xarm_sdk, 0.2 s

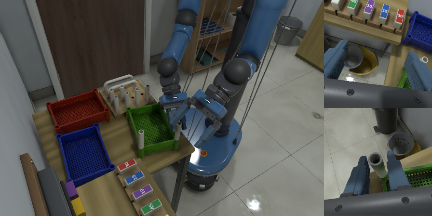R 435 311 882, 14 76 -64, 98 -18 0, 31. L 491 427 1016, 75 17 -64, 22 -97 0, 94. Base. Camera 790 786 1582, -35 -60 -72, -89 45 6
right.set_servo_cartesian([435.3, 311.0, 881.8, 179.9, -50.5, 79.9])
right.set_gripper_position(279)
left.set_servo_cartesian([490.9, 426.8, 1015.8, -179.9, -50.0, 12.8])
left.set_gripper_position(850)
base.move(0.0, 0.0, 0.0)

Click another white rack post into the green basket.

right.set_servo_cartesian([434.0, 303.3, 888.5, 180.1, -50.5, 79.7])
left.set_servo_cartesian([491.0, 426.7, 1015.7, -179.9, -50.1, 12.8])
base.move(0.0, -0.1, 0.0)
